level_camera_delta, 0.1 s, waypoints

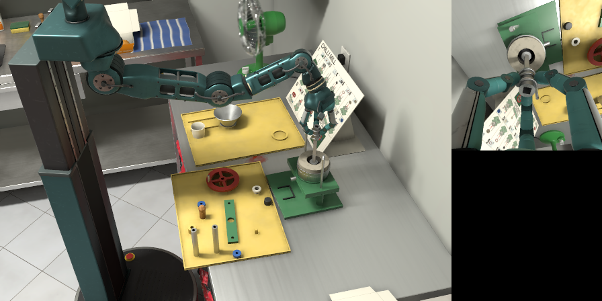R 249 1075 1372, -1 100 2, -82 -2 57, 25, tips 0 -20 152, 19 11 152, -17 10 152. Base. Camera 1356, -3 64 77, 100 4 0

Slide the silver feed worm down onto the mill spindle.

R500511500499500499485t500513494i486491492m515489491 B500500500
